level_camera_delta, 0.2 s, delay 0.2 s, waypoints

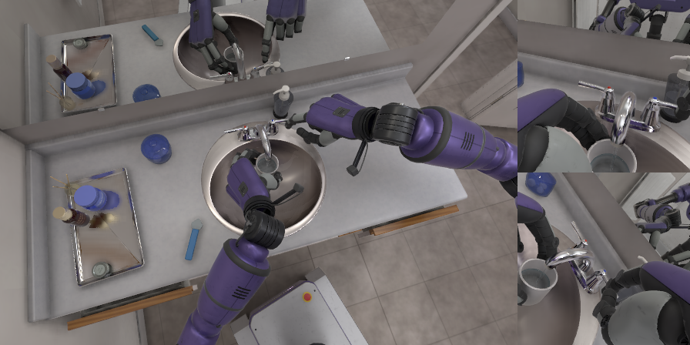R 237 881 433, 5 100 5, -71 0 71, 0, tips 57 137 165, 51 192 212, 10 71 112, -17 65 102, -38 65 95. L 64 965 365, 41 77 49, 77 0 -64, 73, tips 27 -31 218, 41 -130 220, 11 -130 219, -18 -75 98, -39 -73 89. Camera 963, 4 94 33, 100 -4 0

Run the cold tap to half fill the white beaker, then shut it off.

R496512525500500500500t500500500i499500500m500500500r500500501l500501500 L500499499500500500486t501484498i499508499m501508498r499500500l501501500
